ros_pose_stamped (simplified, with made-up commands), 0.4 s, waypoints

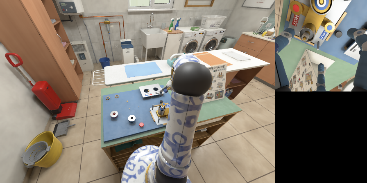R 455 -224 152, -2 -1 -100, 100 -1 -2, 119, tips 0 -68 147, 58 34 147, -59 34 147. Base. Camera 20 130 685, 71 -18 -68, -25 -97 0
pose: {position: {x: 0.4550, y: -0.2245, z: 0.1524}, orientation: {x: -0.712, y: -0.702, z: 0.009, w: 0.004}}
gripper: {position: 0.1195}
thumb: {thumb_x: 0.0000, thumb_y: -0.0680, thumb_z: 0.1466}
index: {index_x: 0.0583, index_y: 0.0340, index_z: 0.1470}
middle: {middle_x: -0.0588, middle_y: 0.0337, middle_z: 0.1467}
base: {forward: 0.0000, left: 0.0000, turn_left: 0.000}

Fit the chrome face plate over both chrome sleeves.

pose: {position: {x: 0.5185, y: -0.1999, z: 0.1299}, orientation: {x: -0.852, y: -0.523, z: 0.007, w: 0.004}}
gripper: {position: 0.1421}
thumb: {thumb_x: 0.0000, thumb_y: -0.0968, thumb_z: 0.1373}
index: {index_x: 0.0836, index_y: 0.0487, index_z: 0.1365}
middle: {middle_x: -0.0840, middle_y: 0.0486, middle_z: 0.1362}
base: {forward: 0.0001, left: 0.0000, turn_left: 0.000}
